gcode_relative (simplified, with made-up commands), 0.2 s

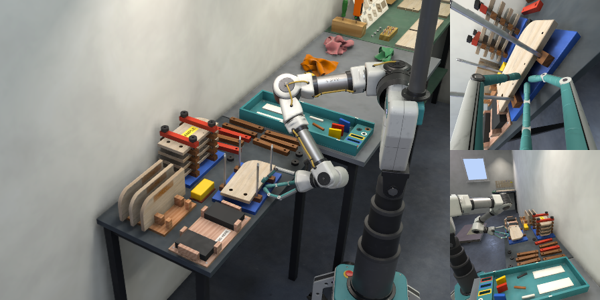R 459 -17 42, 88 -20 -42, -40 12 -91, 16, tips 0 -18 195, 8 10 195, -8 10 194. Base. Camera 250 1748 1437, 17 -80 -57, -98 -20 0

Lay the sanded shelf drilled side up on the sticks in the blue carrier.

G91 G1 X-1.3 Y0.6 Z0.2 A0.0 B0.5 C0.0 S13.1
M100 (thumb) 0.0 1.5 -0.9
